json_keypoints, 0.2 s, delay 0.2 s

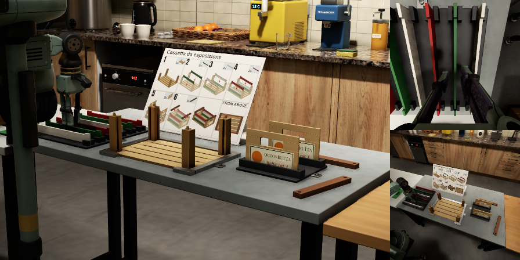R 602 267 56, 0 0 -100, -100 -1 0, 26. Base. Camera -775 -1318 522, 77 60 -24, 62 -79 1
{"arm": {"points": [601.6, 267.0, 175.6, 625.0, 267.7, 55.6, 578.8, 267.1, 55.5]}, "base": [0.0, 0.0, 0.000]}

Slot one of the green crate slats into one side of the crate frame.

{"arm": {"points": [601.0, 268.0, 148.3, 624.3, 268.6, 28.4, 578.1, 267.9, 28.3]}}
